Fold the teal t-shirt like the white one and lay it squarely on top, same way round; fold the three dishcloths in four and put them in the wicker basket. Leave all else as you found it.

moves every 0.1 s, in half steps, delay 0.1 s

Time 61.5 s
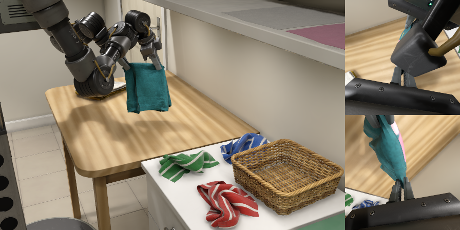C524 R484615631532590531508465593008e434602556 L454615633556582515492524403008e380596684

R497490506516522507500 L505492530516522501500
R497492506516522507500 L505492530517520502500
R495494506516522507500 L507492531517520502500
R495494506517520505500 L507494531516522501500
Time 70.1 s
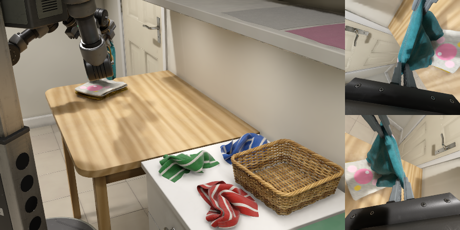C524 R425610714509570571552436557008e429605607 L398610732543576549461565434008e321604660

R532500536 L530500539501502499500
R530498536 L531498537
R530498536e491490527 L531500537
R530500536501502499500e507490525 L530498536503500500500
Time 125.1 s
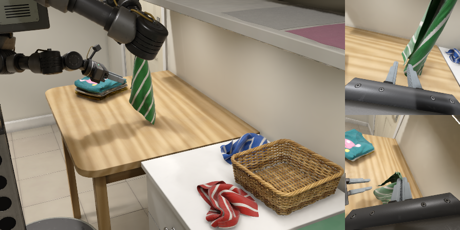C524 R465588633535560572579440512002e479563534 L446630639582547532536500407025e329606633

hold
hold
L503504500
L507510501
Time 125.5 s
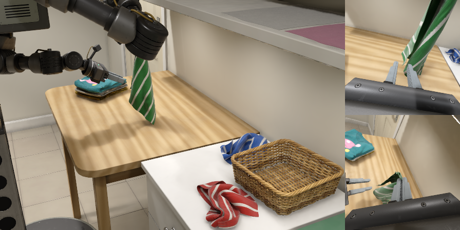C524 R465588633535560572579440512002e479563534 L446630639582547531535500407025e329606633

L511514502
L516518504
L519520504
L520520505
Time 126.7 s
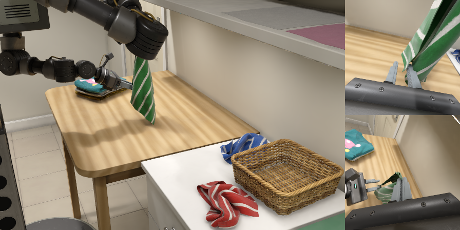C524 R465588633535560572579440512002e479563534 L457640642582547532536500407025e339608637

L506504503
hold
hold
L500498500
L500498500500500500476
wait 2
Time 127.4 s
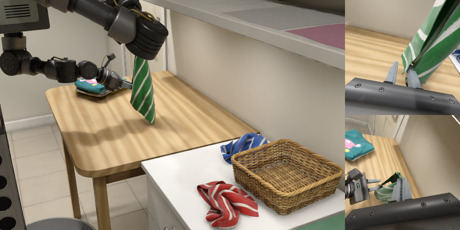C524 R465588633535560572579440512002e479563534 L458640643582547531535500407025e341609638

hold
hold
hold
hold
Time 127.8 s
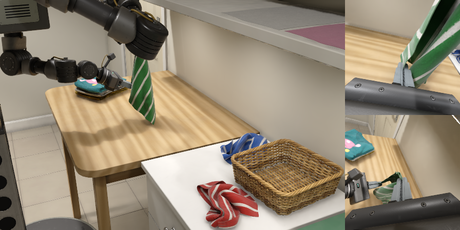C524 R465588633535560572579440512002e479563534 L458640643582547531535500407002e341609638

hold
hold
hold
hold
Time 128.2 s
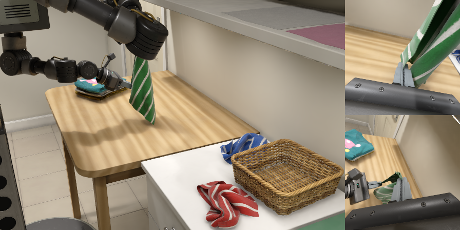C524 R465588633535560572579440512002e479563534 L458640643582547531535500407002e341609638

hold
hold
hold
hold
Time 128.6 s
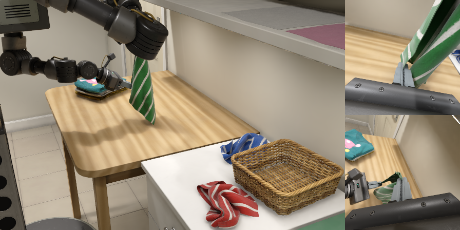C524 R465588633535560572579440512002e479563534 L458640643582547531535500407002e341609638

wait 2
R503500494 L499494507503504500500
R507502487500502497500 L496488513507512501500
R512506478498502496500 L495480520513520501500
R515508473498504493500 L495474526517524502500
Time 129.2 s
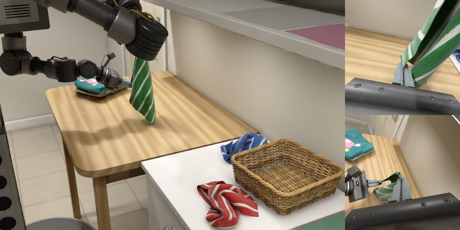C524 R466588632535559572579439511002e479564533 L458639644583547530533502405002e340609640

R517508467500504492500 L494470530520528502500
R519508465500504492500 L494468530521530501500
R519510465500504492500 L494466527523532502500
R517508470500506492500 L497464524523532502500
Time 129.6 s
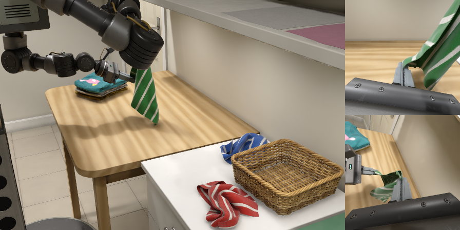C524 R469590626540558571576436510002e475568524 L457634649587545520515515402002e336610654

R516508471500506492500 L498464520521532503500
R515508473500504492500 L499464516520532502500
R515510473498502493500 L500462511524530503500
R515508473497502494500 L502462504527526506500
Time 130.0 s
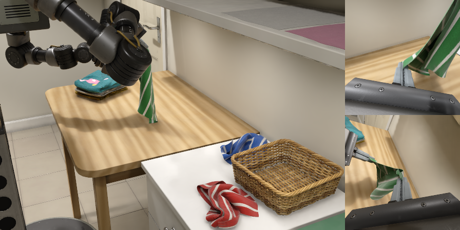C524 R472592620545556569573432508002e466577514 L457626654589544507493530405002e335608671

R513506474494502497500 L503460500529524507500
R513508474 L504460501530522509500
R515510478494500500500 L503460503530520512500e532490536
R512514478 L501460501530520512500e535490533
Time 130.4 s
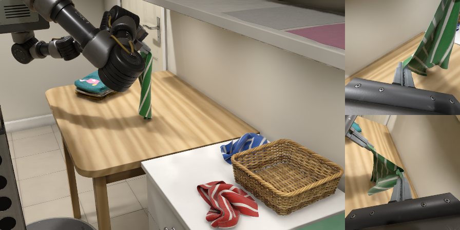C524 R475594614547557567571430509002e463577508 L457618654588548501476547415002e338606681

R512508478494500500500 L503458500531520510500
R509510478494500500500 L503460497530522509500
R512508481494500500500 L503458497530520509500
R512512481494500500500 L503456500531520510500
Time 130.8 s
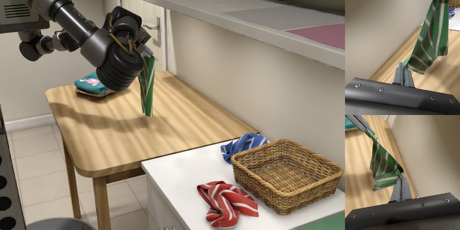C524 R477596610547560565571431512002e463575504 L457610654584554500461561431002e345605686

R509510484494500500500 L504458498529520510500
R508510486496500502500 L504462496526518508500
R507508490496500502500 L504466493521516506500e557474547
R504506493 L501476496516510507500e559460569
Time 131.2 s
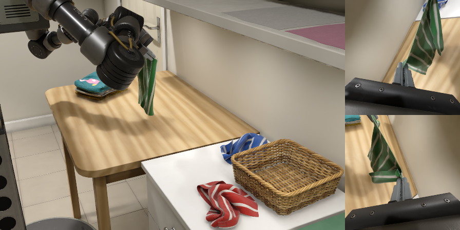C524 R479598607547562563572432514002e464573501 L458602654581559500449570451002e354603689

L499488501510506504500e542464555
Le515484522
hold
L499498499
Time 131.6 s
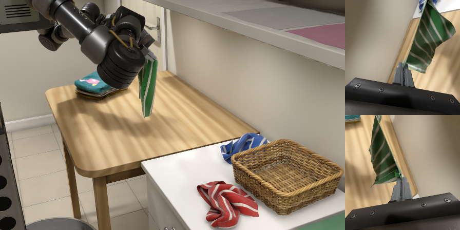C524 R480599606546563562572432515002e464573501 L458599654579561501444572459002e362597699

hold
hold
hold
hold
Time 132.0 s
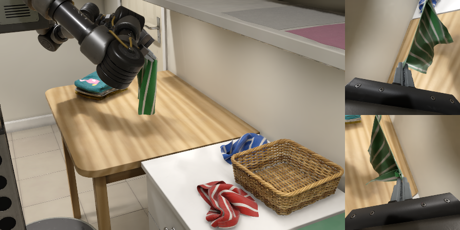C524 R480599606546563562572432515002e464573501 L458599653579561501444572459002e362597698

hold
hold
hold
hold
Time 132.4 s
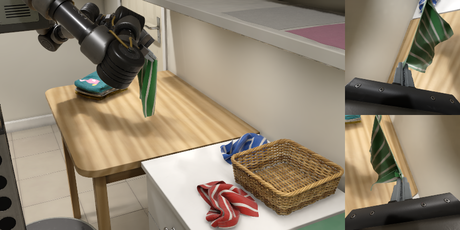C524 R480599606546563562572432515002e464573501 L458599654579561501444572459002e362597698

hold
hold
hold
hold
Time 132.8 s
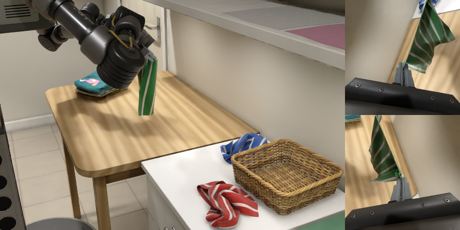C524 R480599606546563562572432515002e464573501 L458599654579561501444572459002e362597698

hold
hold
hold
hold
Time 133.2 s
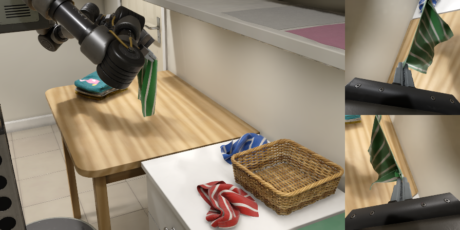C524 R480599606546563562572432515002e464573501 L458599654579561501444572459002e362597698

hold
hold
hold
hold
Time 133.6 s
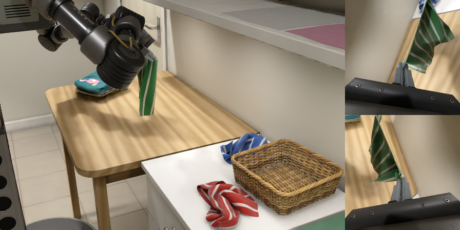C524 R480599606546563562572432515002e464573501 L458599654579561501444572459002e362597698

hold
hold
hold
hold
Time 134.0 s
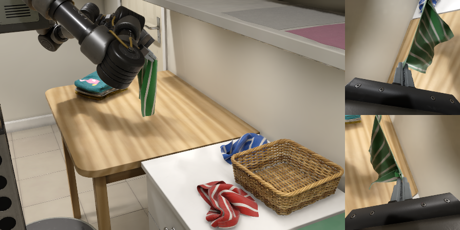C524 R480599606546563562572432515002e464573501 L458599654579561501444572459002e362597698

hold
hold
hold
hold
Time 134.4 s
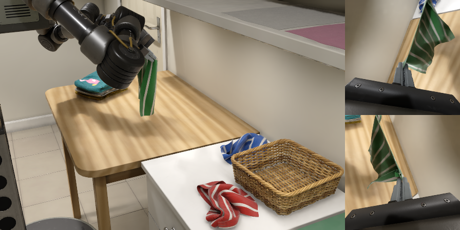C524 R480599606546563562572432515002e464573501 L458599654579561501444572459002e362597698

hold
hold
hold
hold
hold
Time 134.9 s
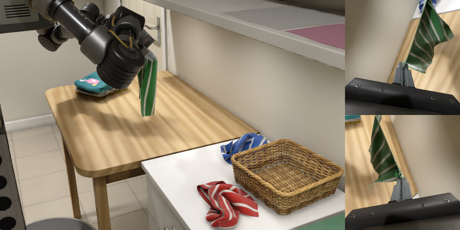C524 R480599606546563562572432515002e464573501 L458599654579561501444572459002e362597698

hold
hold
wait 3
Le491504495
Le485510486
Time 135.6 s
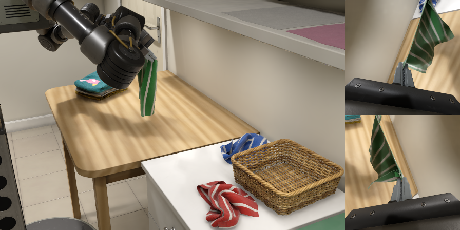C524 R480599606546563562572432515002e464573501 L458599654579561501444572459002e362597698

Le479516478
R494500497499500501500 L493500496499500501500e472526466
R480500489499498507500 L478500491499500504500e466530452
R463500482501496514500 L460500482499500510500e472522463
R444502472501494520500 L445498476499500516500e484512477
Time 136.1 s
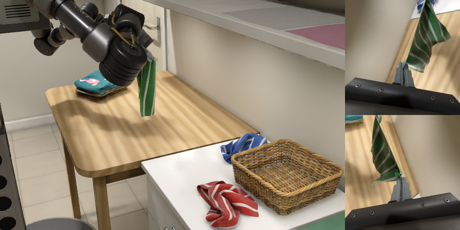C524 R477599605544565562574435516002e466571501 L456599652578563500443571458002e358601693

R437502468501492525500 L434502471497502521500e489514471
R434504468501490531500 L432504467495502526500e494514465
R438504470500490533500 L437504468497502527500e503512467
R445504474500488533500 L444504472497502527500
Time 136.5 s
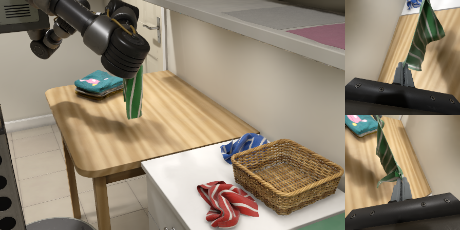C524 R465599599528570565583448520002e468564496 L443599647568573498433561458002e356603688

R454506479501488534500 L454506479495502526500
R463508484501488534500 L466508487495502526500
R474508490501490531500 L477508490497502524500
R487508493500494527500 L487510493499500521500
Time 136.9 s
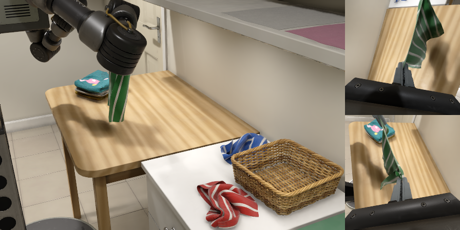C524 R456601595507574567591468527002e467560490 L435601643554584494423547457002e358605681

R499514499498498520500 L499514499503500511500
R512522505493502510500 L512522505507498501500
R522532512490504502500 L522534512512496492500
R533542517489506498500 L530542517514496488500
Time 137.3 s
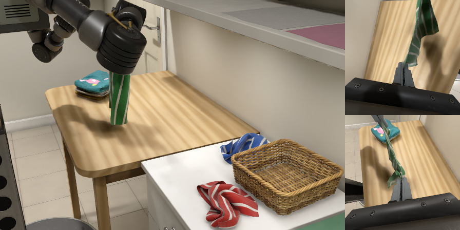C524 R457604595498576565594479528002e467559489 L435604643549587498420544458002e360605679

R539550520487508496500 L539550520512498487500
R546556521487508496500 L546554521511498488500
R549556521489508498500 L549556521512496487500
R549556521489506498500 L549556521514496488500
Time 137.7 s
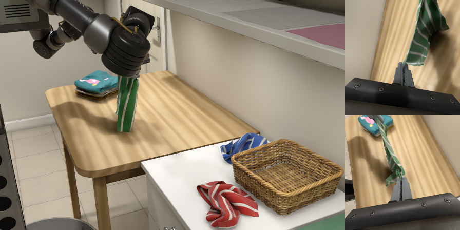C524 R465614599502581558595480525002e469563496 L443614647556583507426554460002e359603688

R545552520489506498500 L546554521511498491500
R542548520489506498500 L542550520
R539546517491506497500 L537546518500500503500
R539542517494506497500 L536542514497500506500
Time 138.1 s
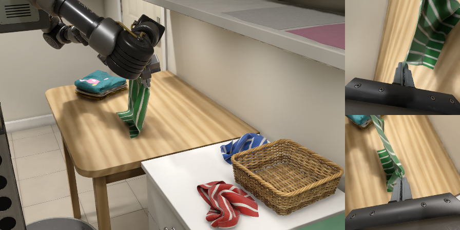C524 R474625603505585552595481523002e470567504 L452625651560579513429560463002e367595700

R537542516494506497500 L537540516499500507500
R539542517494504497500 L540540518499500507500
R540542518493504496500 L540542521497500509500
R540542518493504496500 L539544520497500509500
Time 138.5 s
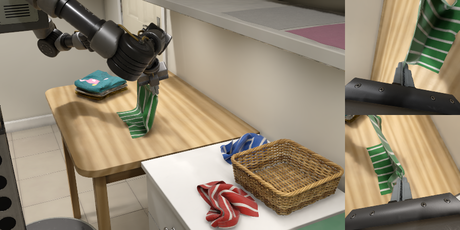C524 R482633606508587548596480521002e470571511 L460633654555583512426555462002e364601688

R537542518494506497500 L537542518497500509500
R539542517494506497500 L537542518497502509500
R540540518494504497500 L539540517497502509500
R540540518494504497500 L540540518497500509500
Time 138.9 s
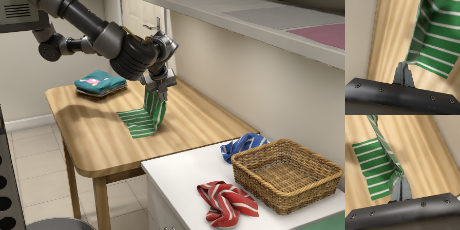C524 R489642610511589544596479518002e470573518 L468642658550586510422549461002e367604679

R540540518493504499500 L542540520497500509500
R540540518491504497500 L539540520497500509500
R540538518493506496500 L540540518496500507500
R540538518494506497500 L539538517497500509500
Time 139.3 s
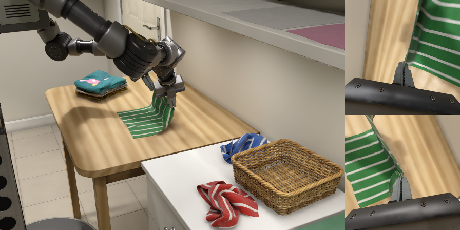C524 R498650614513591539596479517002e471574527 L476650662545589508419544461002e375602675

R540540518494504497500 L540538518497500509500
R542538520494504497500 L540538518497500509500
R540538518493504496500 L539538520497500509500
R539536517493504496500 L537534518499500507500
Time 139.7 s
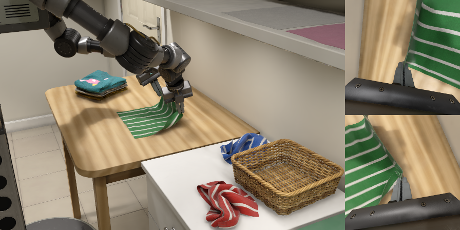C524 R506658618516592535596478515002e472574537 L484658665539592506417538460002e386598673

R533530514494504497500 L533530517497500506500
R527522512496504499500 L526524510497502506500
R520516508 L517516508
hold
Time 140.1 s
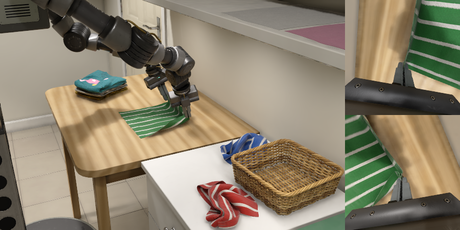C524 R512664621517593531597478513002e471574548 L491664668535593505415534460002e396592672

hold
hold
hold
L500500500
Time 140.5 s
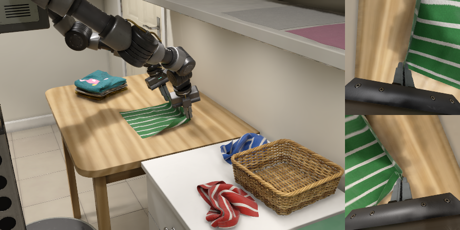C524 R513665621518593531597477513002e471573551 L491665668535593505415534460002e398591672

hold
R500500500500500500540
R500500500500500500540
R500500500500500500540
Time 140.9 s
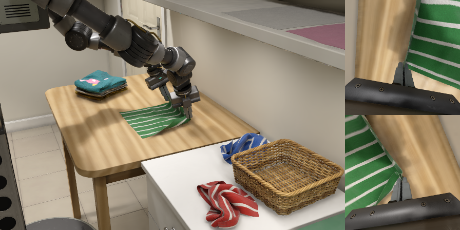C524 R513665621518593531597477513006e471573551 L491665668535593505415534460002e398591672

R499500501500500500537
hold
hold
hold
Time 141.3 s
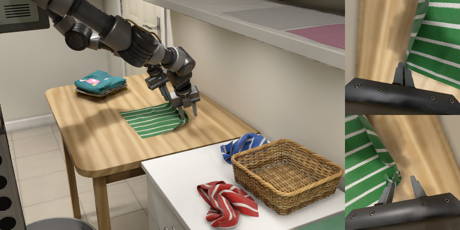C524 R513665621518593531597477513049e471573551 L491665668535593505415534460002e398591672

hold
hold
hold
R507498493
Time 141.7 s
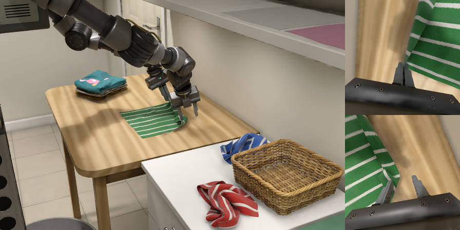C524 R513665621518593531597477513050e471573551 L491665668535593505415534460002e398591672

R514496485499500501500
R522494477497500503500
R525492474497500503500e517478499
R522488474496500504500
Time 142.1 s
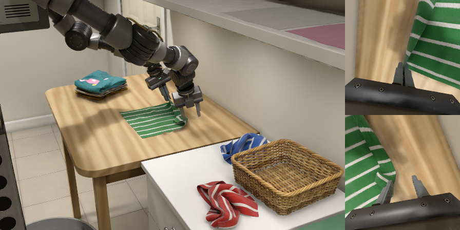C524 R516664618516594530597479513050e472572551 L491665668535593505415534460002e398591672

R518482478495500506500
R509478484490500507500
R507472487488500508500
R502466489488500508500
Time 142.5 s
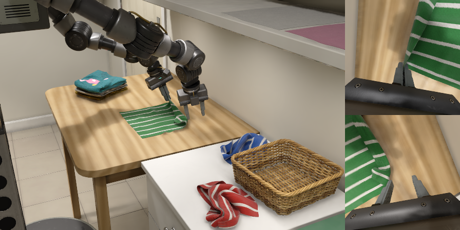C524 R519660614513596526598483514050e475567552 L491665668535593505415534460002e398591672

R504460487488500508500
R501456487488500508500
R500450489486500506500
R495448490486500506500
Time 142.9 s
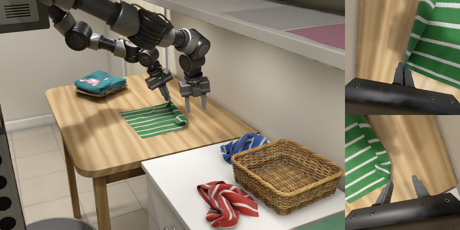C524 R520652611508598517598489515050e478562555 L491665668535593505415534460002e398591672

R494448492489500506500
R493456493492500506500
R493468493493500504500
R496482496
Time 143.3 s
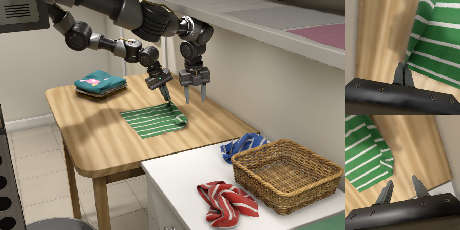C524 R518644609504599510599494516050e481556556 L491665668535593505415534460002e398591672

hold
hold
R499498501500500500500
hold
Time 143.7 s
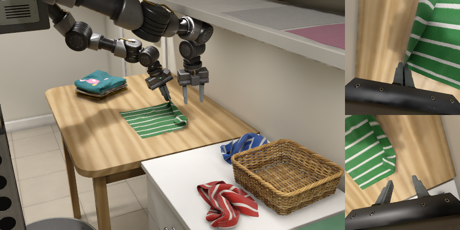C524 R517644608502600508599496516050e481556556 L491665668535593505415534460002e398591672

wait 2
L499500501
hold
R500500506 L499498501
R499506504e501510499 Le496514502
